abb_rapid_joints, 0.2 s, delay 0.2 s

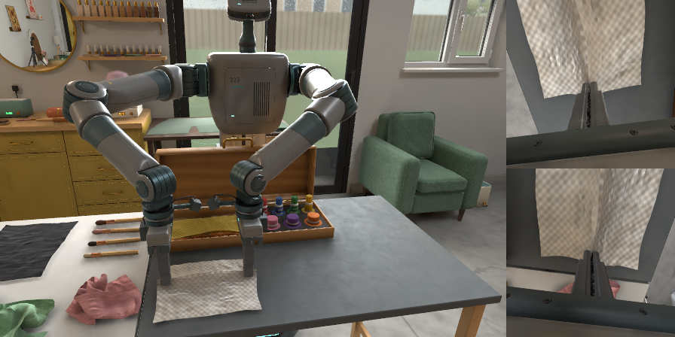R joints 89 39 -114 84 -88 65 -46, 669 -291 42, 0 0 -100, 100 1 0, 2. L joints 91 -5 -120 63 -75 63 -26, 665 -84 42, 0 0 -100, -100 -1 0, 2. Torso joints 744. Base. Camera 1376 -188 600, -92 15 -36, 15 99 1
T_ROB_R: MoveAbsJ [89.3,38.8,-114.0,84.2,-88.3,65.3,-45.5], vmax, fine, tool0;
T_ROB_R: g_MoveTo 2.3;
T_ROB_L: MoveAbsJ [90.5,-4.5,-120.4,62.8,-74.8,63.1,-25.8], vmax, fine, tool0;
T_ROB_L: g_MoveTo 2.4;
Set_torso [744.4];
Set_base [0.0,0.0,0.0];

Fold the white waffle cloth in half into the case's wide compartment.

T_ROB_R: MoveAbsJ [90.7,39.3,-113.6,85.1,-87.6,66.8,-45.4], vmax, fine, tool0;
T_ROB_R: g_MoveTo 0.0;
T_ROB_L: MoveAbsJ [92.0,-4.0,-119.7,64.2,-74.3,64.1,-25.4], vmax, fine, tool0;
T_ROB_L: g_MoveTo 0.2;
